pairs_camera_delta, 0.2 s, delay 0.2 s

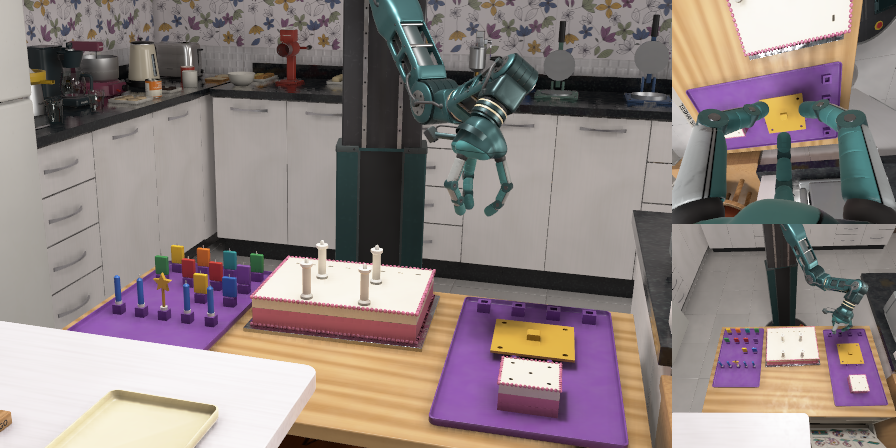R 249 -33 1480, -5 96 27, 82 -11 56, 42, tips 0 -29 152, 25 14 152, -25 15 152. Base. Camera 653, 1 -96 -29

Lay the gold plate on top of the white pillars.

position x=+81 y=-21 z=-55 rotation rx=+1.0 ry=-7.8 rz=-4.5 grip=+1 thumb thumb_x=+0 thumb_y=+0 thumb_z=+0 index index_x=+1 index_y=+0 index_z=-1 middle middle_x=+0 middle_y=+0 middle_z=-1 | base forward=+0 left=+0 turn_left=+0.0
